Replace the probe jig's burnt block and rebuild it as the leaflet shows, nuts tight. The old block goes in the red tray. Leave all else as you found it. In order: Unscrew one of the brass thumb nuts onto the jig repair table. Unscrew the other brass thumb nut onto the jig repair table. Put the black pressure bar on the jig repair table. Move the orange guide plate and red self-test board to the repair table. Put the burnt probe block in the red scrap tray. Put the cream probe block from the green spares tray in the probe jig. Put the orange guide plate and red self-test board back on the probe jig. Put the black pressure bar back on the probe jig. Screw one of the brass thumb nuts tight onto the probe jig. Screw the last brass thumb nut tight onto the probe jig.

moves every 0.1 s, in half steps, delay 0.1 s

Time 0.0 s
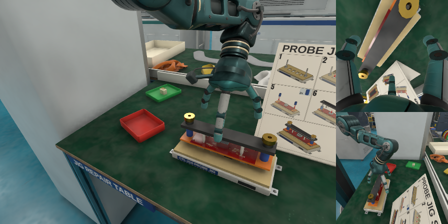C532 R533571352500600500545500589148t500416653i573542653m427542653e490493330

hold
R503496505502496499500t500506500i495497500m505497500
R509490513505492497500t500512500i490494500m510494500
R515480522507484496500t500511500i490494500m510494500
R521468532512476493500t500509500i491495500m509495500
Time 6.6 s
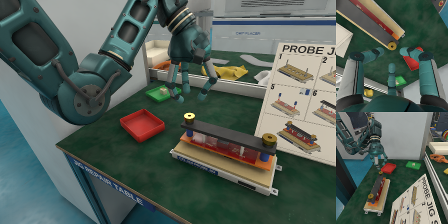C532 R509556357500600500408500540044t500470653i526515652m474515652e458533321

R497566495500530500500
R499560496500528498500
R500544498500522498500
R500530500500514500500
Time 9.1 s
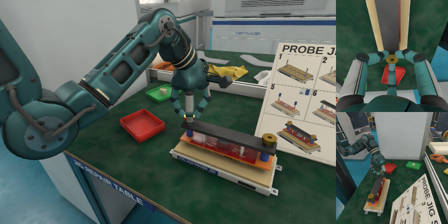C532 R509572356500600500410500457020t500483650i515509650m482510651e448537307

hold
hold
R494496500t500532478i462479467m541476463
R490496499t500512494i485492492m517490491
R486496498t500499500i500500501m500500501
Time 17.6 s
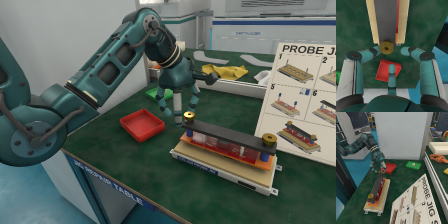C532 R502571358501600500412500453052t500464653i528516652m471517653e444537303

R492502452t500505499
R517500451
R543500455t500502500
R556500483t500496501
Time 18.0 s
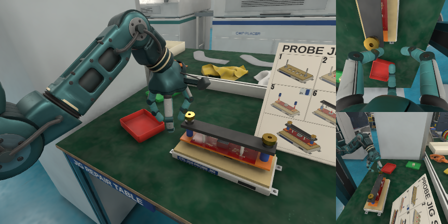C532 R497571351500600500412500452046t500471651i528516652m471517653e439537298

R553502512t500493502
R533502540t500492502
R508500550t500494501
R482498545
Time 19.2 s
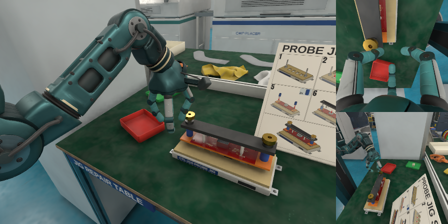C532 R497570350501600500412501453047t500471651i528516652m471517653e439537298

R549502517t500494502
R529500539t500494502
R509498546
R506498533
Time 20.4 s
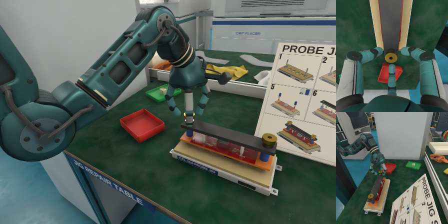C532 R508570357500600500412500453050t500466652i528516652m471517653e448537306

R498500500
hold
hold
hold
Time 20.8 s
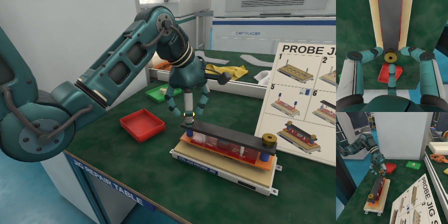C532 R508570356500600500412500453050t500466652i528516652m471517653e447537306

R504498501t500505500i495497500m505497500
R506498501t500511500i490494500m510494500
R506500501t500512500i490494500m511494500
R502500500t500511500i491495500m510494500
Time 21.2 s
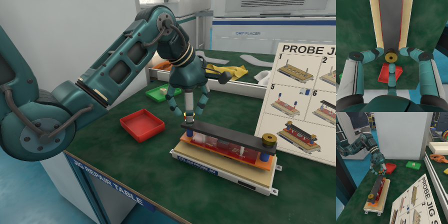C532 R508570357501600500412501453041t500471652i524514653m475514653e448537306

Rt500505498i493496497m508496497
Rt500511495i484491492m516491491
Rt500518490i476486484m525486484
Rt500520490i475486484m525485484
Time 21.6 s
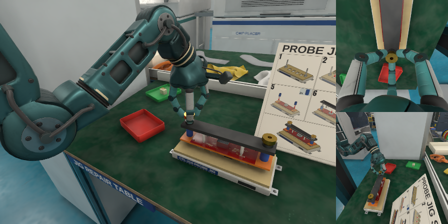C532 R509570357500600500412500453024t500479652i517510652m483510652e448537306

R500496500
R500494500m524486485
hold
hold
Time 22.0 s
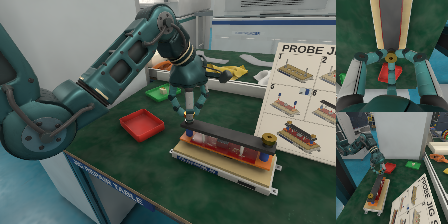C532 R509569357500600500412500453022t500479652i516509651m484509652e448537306

hold
R501486504
R501476513
R504492540i477486486m523486485
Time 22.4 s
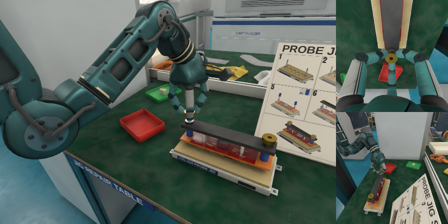C532 R509568357500600500412500453022t500480652i516509651m484509652e449537307

R505518569
R508534591
R508540599500502500500i478486486m523485485
R507544601i478486486m523485485
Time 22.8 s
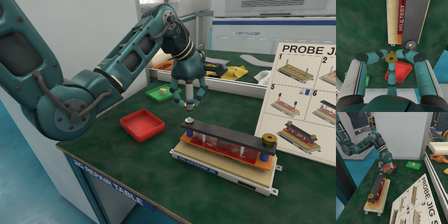C532 R510572372500600500412500453022t500480652i516509651m484509652e454535314

R506546597i478486486m523485485
R506558580i478485486m523485485
R503570559t500520489i478485485m523485485
R501578529i478485485m523485485
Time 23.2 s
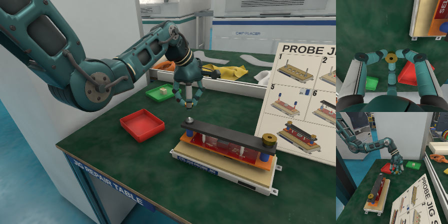C532 R511583391500600499411500454022t500480652i516509651m484509652e459531327

R502574509i478485486m523485485
R500554500i478485486m523485485
R500532498i478485486m523485485
R499516498i478485485m522485485
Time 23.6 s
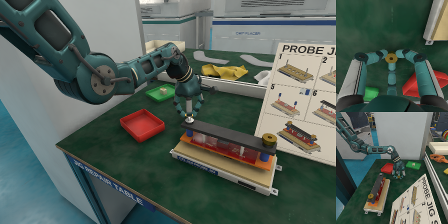C532 R511596394500600499411500454022t500480651i516509651m484509652e460529331

Ri478485485m522485485
Ri478485485m522484485
Ri478485485m522484485
Rt500515493i483488490m517488490
Rt500505498i494496497m506496497
R502498500t500499500i501500500m499500500
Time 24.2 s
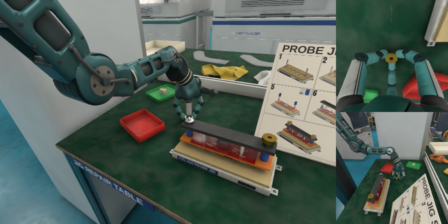C532 R511598394500600500411500454022t500480651i516509651m483510652e460529330

Rt500499500
Rt500498500i501501500m499501500
Rt500498500i501501500m499501500
Rt500494500i506503500m494503500
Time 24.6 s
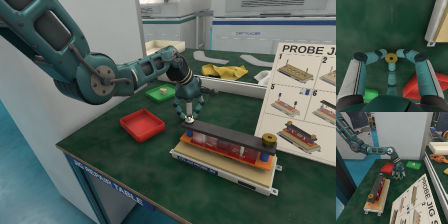C532 R511598394500600500411500454027t500477652i518511652m481511652e460529330

Rt500493500i507504500m493504500
Rt500495500
hold
R500498500
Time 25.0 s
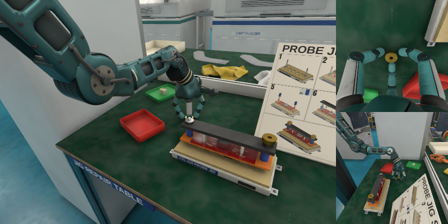C532 R511598394500600500411500454041t500470652i524514652m475514652e460529330

R498484500i501501500
R498464500
R500436500
R500412498500502500500
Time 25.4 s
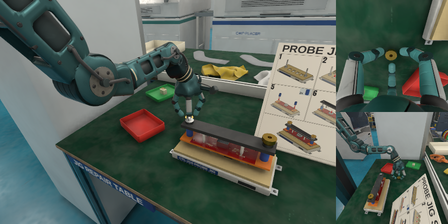C532 R511594394501600500411501454043t500470652i526515652m474515652e460529330

R504398493500506500500
R508398484500512502500
R518418472500524502500
R527444459500534502500
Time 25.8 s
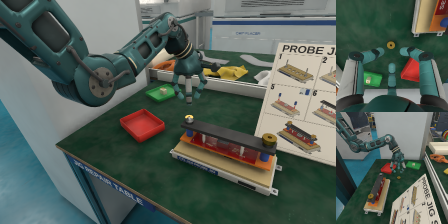C532 R512574392501600501409501458043t500470652i526515652m474515652e460529330

R531468452498538501500
R531484452498540500500
R531494452498540500500
R529500452500538500500
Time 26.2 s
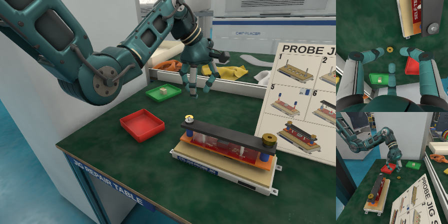C532 R518565383500600501401500483043t500470652i526515652m474515652e463529329

R529500452500538500500
R529500452498540500500
R531500452498540500500
R531500452500538500500
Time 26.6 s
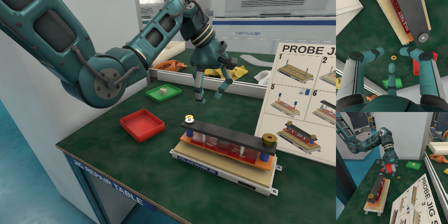C532 R524565373500600501401500512043t500470652i526515652m474515652e465529327

R531500452500538500500
R529500452500538500500
R529500452498538500500
R528500454498538500500
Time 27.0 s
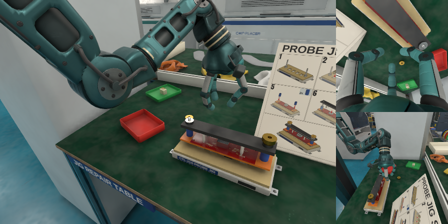C532 R531565362500600501408500540043t500470652i526515652m474515652e469528326

R531500452500538502500
R531500452500538502500
R531500452500540500500
R528500454500540500500
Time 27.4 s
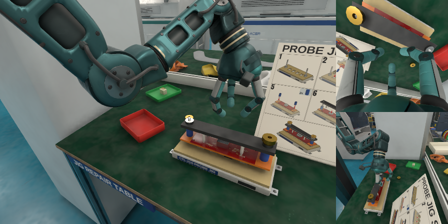C532 R537565352500600501423499564043t500470652i526515652m474515652e474527325

R528500454498538500500
R529498452498538500500
R529498452500538500500
R529500452500538500500
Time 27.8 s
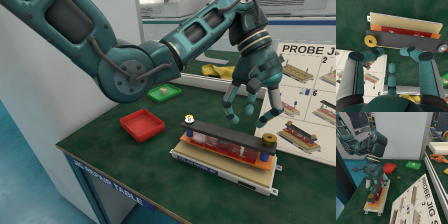C532 R544565342500600500445500583043t500470652i526515652m474515652e480524323

R528510454500538500500
R528518456498536500500
R520526470498524500500
R509528488500510500500
